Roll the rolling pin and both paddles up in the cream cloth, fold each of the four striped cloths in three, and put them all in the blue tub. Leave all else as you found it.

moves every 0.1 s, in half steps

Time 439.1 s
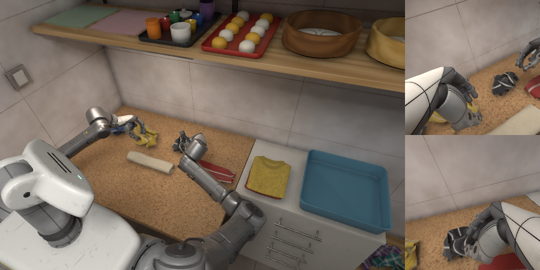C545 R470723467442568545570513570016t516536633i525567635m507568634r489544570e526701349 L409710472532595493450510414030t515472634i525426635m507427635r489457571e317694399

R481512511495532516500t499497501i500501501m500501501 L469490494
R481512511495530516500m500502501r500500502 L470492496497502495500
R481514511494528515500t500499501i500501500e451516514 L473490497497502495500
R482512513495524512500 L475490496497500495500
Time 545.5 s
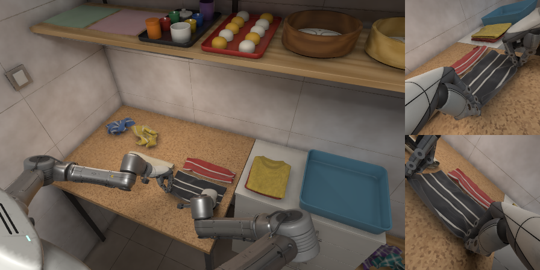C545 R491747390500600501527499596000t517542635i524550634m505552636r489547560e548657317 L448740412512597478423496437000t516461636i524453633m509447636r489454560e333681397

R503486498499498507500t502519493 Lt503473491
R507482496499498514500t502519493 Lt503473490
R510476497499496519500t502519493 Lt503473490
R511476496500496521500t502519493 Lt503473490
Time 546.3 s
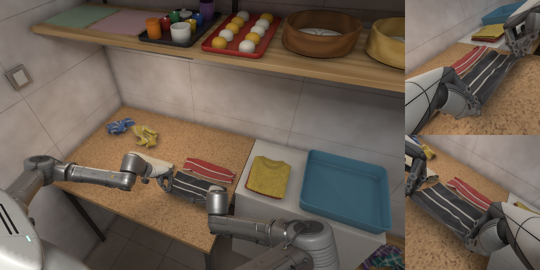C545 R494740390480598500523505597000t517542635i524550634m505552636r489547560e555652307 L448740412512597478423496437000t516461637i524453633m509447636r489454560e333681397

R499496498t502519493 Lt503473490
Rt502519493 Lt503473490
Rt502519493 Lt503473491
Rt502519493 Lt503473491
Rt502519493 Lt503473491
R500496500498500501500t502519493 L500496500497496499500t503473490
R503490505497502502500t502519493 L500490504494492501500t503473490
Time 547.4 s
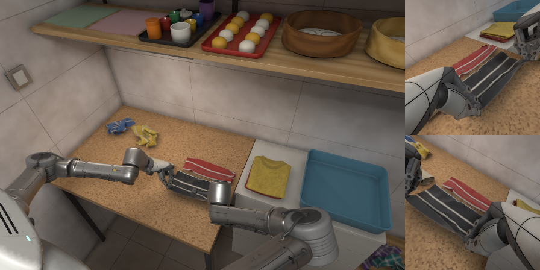C545 R496737394476597493527513595000t517542635i524550634m505552636r489547560e553645311 L449737416513595471432487428000t516461637i524453633m509447636r489454560e336679399

R514488529488504507500t502519493 L510488529485484506500t503473490
R515492531488504507500t502519493 L512490533487486505500t503473491
R515494531488504507500t502519493 L513494532487488505500t503473491
R515494531487504505500t502519493 L513496532487488505500t503473491
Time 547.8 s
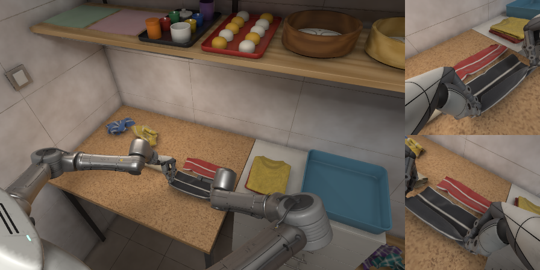C545 R499736400470594485528523593000t517542635i524550634m505552636r489547560e550639317 L452735422513592462441476423000t516461637i524453633m509447636r489454560e342676401

R515496531489504504500t502519493e471468542 L512498533489490504500t503473491
R513500532489504504500t502519493e467472544 L513500532489492504500t503473491
R515506531489504504500t502519493 L512506530490492506500t503473491
R512512530489502504500t502519493 L512512530491492508500t503473491
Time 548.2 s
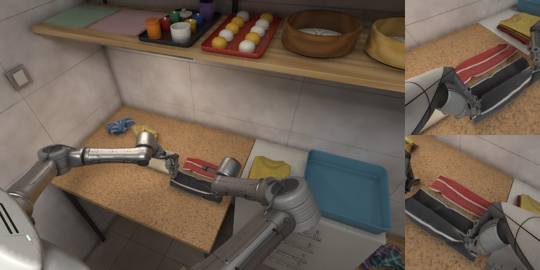C545 R502737406466591478530533590000t517542635i524550634m505552636r489547560e544634325 L454736429512588455446467422000t516461637i524453633m509447636r489454560e348675403

R513516527489502501500t502519493 L513516527492494507500t503473491
R511518524491502500500t502519493 L512518525494498506500t503473491
R510518522494500501500t502519493 L510518522496498505500t503473491
R508518518494500501500t502519493 L509520516496500505500t503473490
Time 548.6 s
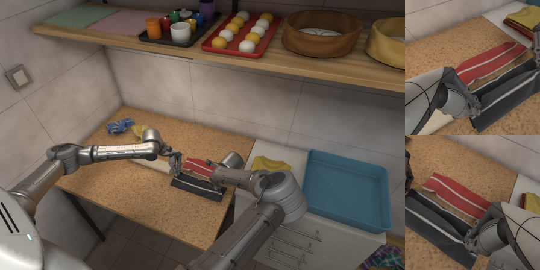C545 R504741412464589473529539587000t517542635i524550634m505552636r489547560e539635331 L457741434509586450450461423000t516461637i524453633m509447636r489454560e356675404

R505518513t502519493 L507518512497500502500t503473490
R504516507497500499500t502519493 L505514509498500501500t503473490
R502510503t502519493 L501508506t503473491
R500502500500500500500t502519493 Lt503473491
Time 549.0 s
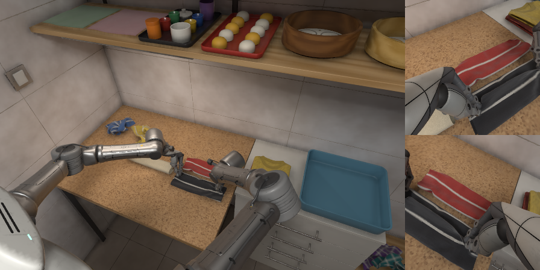C545 R505744414464588470529541586000t517542635i524550634m505552636r489547560e537639334 L458744436508586449450459424000t516461637i524453633m509447636r489454560e360676404

R499498498t502519493 L499500498t503473491
Rt502519493 Lt503473491
Rt502519493 Lt503473490
Rt502519493 Lt503473490
Rt502519493 Lt503474491
R500496500t501511495i500501500m501498497r500499502 L500496500t502482494i501495502m498503497r500501503
R501496502t499497498i502513501m502511499r500497507 L501494502t500499497i504482504m499490499r500501506
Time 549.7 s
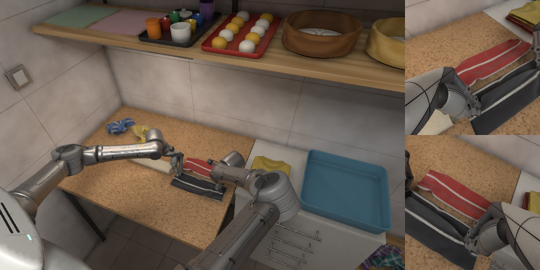C545 R505744414464588471529541586000t517543635i525551635m505553636r489547561e537639334 L458744436508586449450459424000t516461636i524452634m508447636r489454561e360676404

R501494502t498486500i501521501m502518500r500499507 L502494503t498510498i503477502m500481500r500500508
R503494501t497483500i501520500m501520500r500497508 L502494503t498515499i501481501m499481500r500501506
R503494501t498487501i500513500m500513500r500499505 L500494504t498513500i499487498m499488500r500501505
R501494502t499495500i500505500m500505500 L499494503t499505500m499496500r500502503
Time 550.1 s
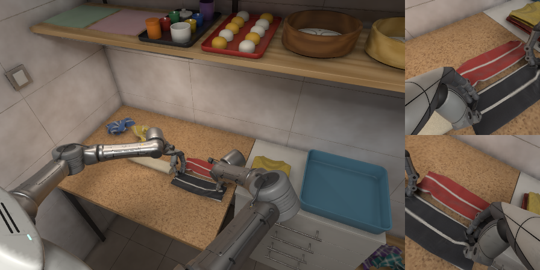C545 R506743415464589471529541587029t515528634i526573635m507574635r489543570e536639334 L458743437508586449450459424027t515472634i526429636m507427635r489456569e361675404

R501494502t500499500i500501500 L501494502r500501502
R501494502m500499500 L501494502
Rt500501500
hold
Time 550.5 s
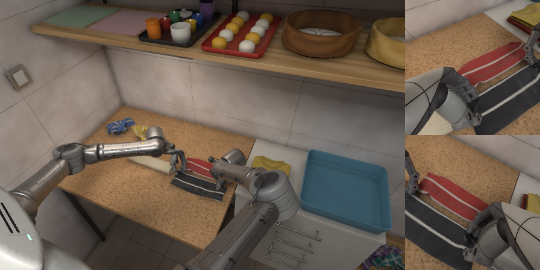C545 R506742416464588471529541586030t515528634i526574635m507574635r489544571e536639334 L459742438508586449450459424030t515473634i526426636m507426635r489457571e361675404

R499498498 L499498498
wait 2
R504492502502500499500 L502492503
R508486507503500498500 L502484508503500498500
R511478512506500499500e498494504 L501474513505500497500
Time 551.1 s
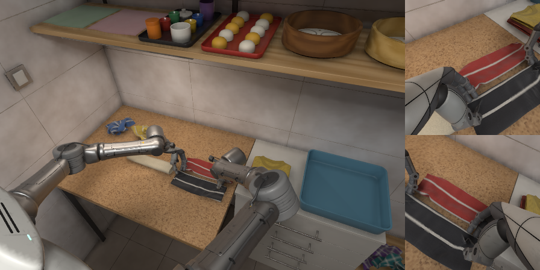C545 R507741417464589471530540587030t515528634i526574635m507574635r489544571e536639334 L459741439509586450450460423030t515473634i526426636m507426635r489457571e362674405

R511472512508500498500e498488501 L499470514507500496500
R508464507511502496500e504478495 L494464513509500495500
R504462500513502495500 L486462508513500495500e476484507
R499456494516500496500 L476456507515498494500
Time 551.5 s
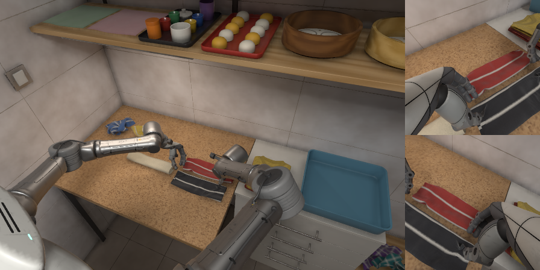C545 R509735419466592478531532589030t515528634i526574635m507574635r489544571e538633332 L458735443511589455449467421030t515473634i526426636m507426635r489457571e358671406

R495456487517500497500 L470458503516498496500
R492454482518500499500 L459458505516496496500
R490454478521500500500 L453460506518496495500
R487454473523500501500 L441460506520494495500
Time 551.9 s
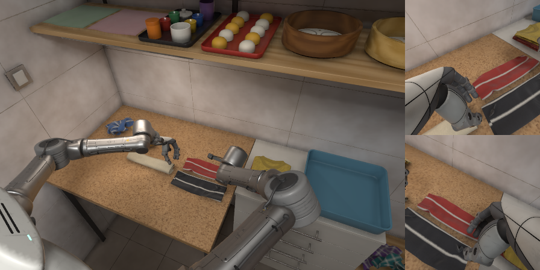C545 R508726417468594491532520593030t515528634i526574635m507574635r489544571e544629324 L450726445516593467450479416030t515473634i526426636m507426635r489457571e346668405

R481454467526500501500 L434460505521494497500
R478450462526500501500 L424458504523492496500
R477450456529500502500 L417458503525492495500
R473452453529500502500e538534433 L414462498523492496500
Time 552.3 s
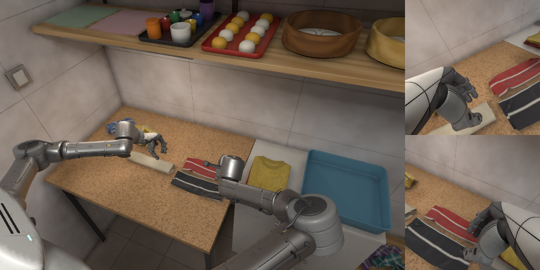C545 R504715411469595509532501595030t515528634i526574635m507574635r489544571e554634310 L435718447520597485454495411030t515473634i526426636m507426635r489457571e329666401

R473456453527500503500 L418466498521492497500
R477462460522500502500 L431474496518494499500e439484473
R481474467515500503500 L445480497515496498500e452488477
R489486481508500502500 L469490497e474492487
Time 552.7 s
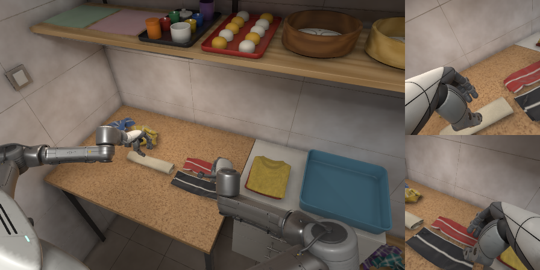C545 R499707403468592524532486594030t515528634i526574635m507574635r489544571e559640299 L421712447522598499458509410030t515473634i526426636m507426635r489457571e314663395

L490498499503498501500
R499500498 L499500498
hold
hold
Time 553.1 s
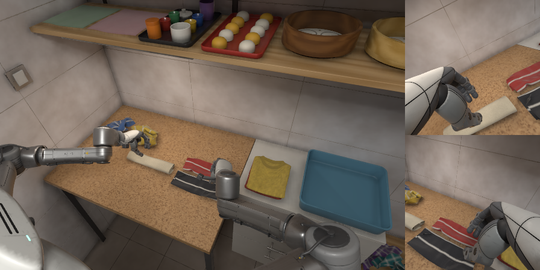C545 R499707403468591525532485593030t515528634i526574635m507574635r489544571e559640298 L420712447522598501459510409030t515473634i526426636m507426635r489457571e313663394

hold
hold
L501498497
hold
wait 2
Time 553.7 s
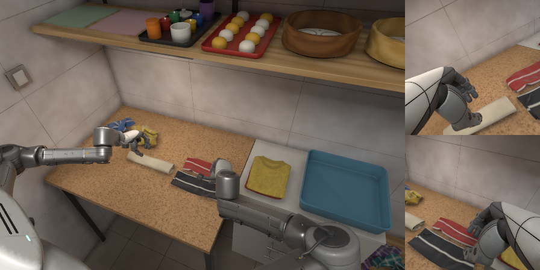C545 R499707402468591525532486594030t515528634i526574635m507574635r489544571e559640298 L420712447522598501459510409030t515473634i526426636m507426635r489457571e313663394

B503502500
B512507501
B525515501
R498502505500500500500 B536521502
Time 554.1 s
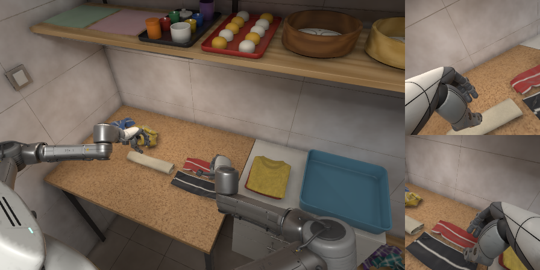C545 R498706409467591526532485593030t515528634i526574635m507574635r489544571e559641304 L419711453522598501459510409030t515473634i526426636m507426635r489457571e312663400

B542525502
B543525503
B539523502
B530518502
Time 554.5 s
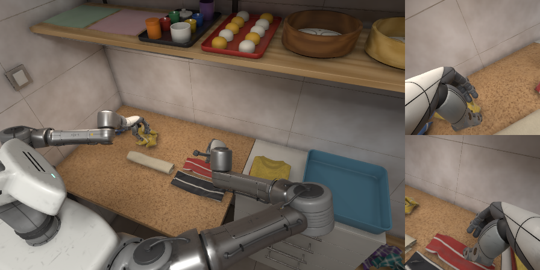C545 R495707431467591525532486594030t515528634i526574635m507574635r489544571e557641324 L415712475522598500460509409030t515473634i526426636m507426635r489457571e309663419

B517510501
hold
hold
hold
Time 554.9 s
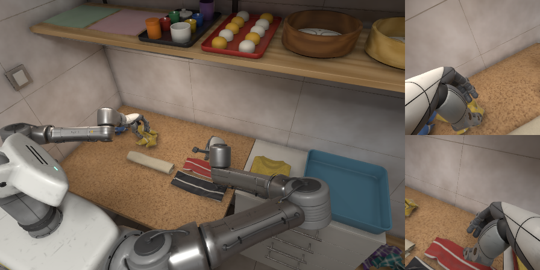C545 R494706433467591526531485594030t515528634i526574635m507574635r489544571e556640329 L415711476522598501460510409030t515473634i526426636m507426635r489457571e308663423

hold
hold
hold
hold
